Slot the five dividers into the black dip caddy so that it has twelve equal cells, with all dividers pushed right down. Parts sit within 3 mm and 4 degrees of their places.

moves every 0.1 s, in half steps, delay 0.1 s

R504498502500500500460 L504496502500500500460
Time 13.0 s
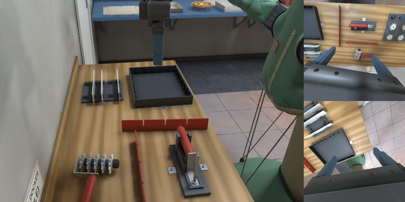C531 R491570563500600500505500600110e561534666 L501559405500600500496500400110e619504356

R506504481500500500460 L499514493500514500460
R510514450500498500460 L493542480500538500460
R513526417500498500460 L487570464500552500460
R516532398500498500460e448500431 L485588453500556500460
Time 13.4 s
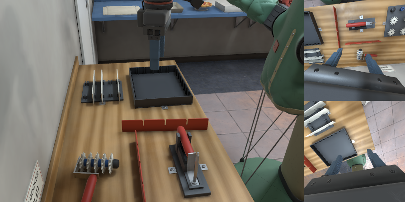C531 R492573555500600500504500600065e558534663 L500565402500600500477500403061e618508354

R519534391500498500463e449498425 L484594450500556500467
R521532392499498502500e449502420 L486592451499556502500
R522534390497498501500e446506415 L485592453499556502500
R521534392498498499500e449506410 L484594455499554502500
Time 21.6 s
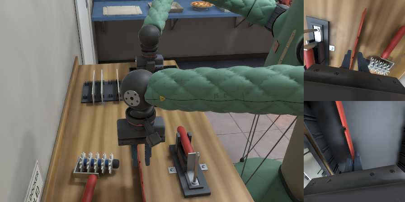C531 R495636512500600499599500515003e535542627 L491623378500600500401500486020e610542339

hold
hold
hold
L502532501498502499500
R504508502500500500510 L501566498
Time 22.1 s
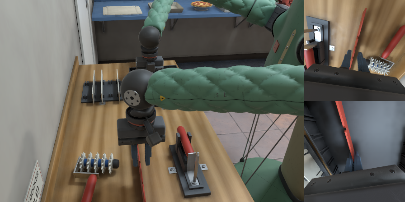C531 R495637512500600499599501515003e534543627 L491623378500600500401500486020e610542339

R502504501 L501570498
R502498501500500500516 L503550499500500500480
R503488503 L506524502
R505490504 L506504502
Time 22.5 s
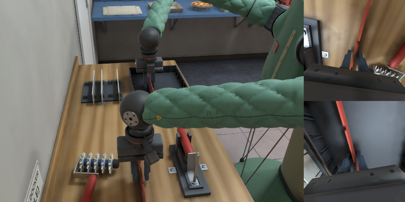C531 R495638512500600499599500515020e534543626 L491637378501600499401501487020e607545340

hold
hold
hold
hold
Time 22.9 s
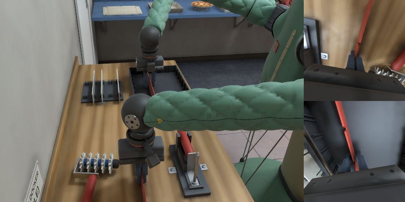C531 R495637512499600499599501515020e535543627 L491638378500600499401500487002e607545340

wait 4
L504496502
hold
hold
hold
R502464501e501488492 L504464502
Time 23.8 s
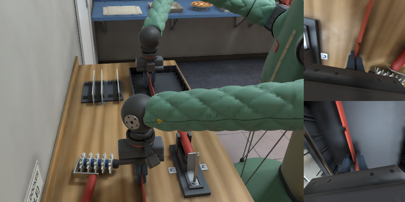C531 R495637512500600499599501515020e535543627 L491638378500600499401500487002e607545340

R497430501e508470492 L504428502
R477414497 L504396502
R448424494 L504382502
R414454488 L502376505
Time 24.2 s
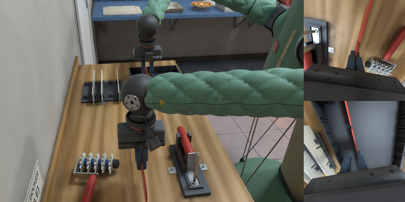C531 R491623511499600499599501515020e537536627 L491623378500600499401500487002e610543339

R393484486 L502378512
R393504486e467536432 L506390537
R406508487500500500500e471532434 L514400566
R438512492 L523432592
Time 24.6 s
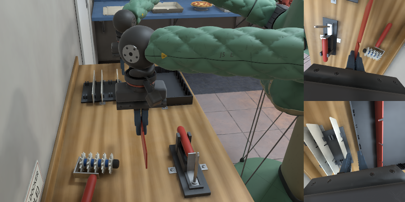C531 R469621508501600499599500515020e533540618 L491598383500600499401500487002e612534342

R463514496 L525456612502500501500
R485508500501500503500 L527482619
L526494621
L525500623e450466538
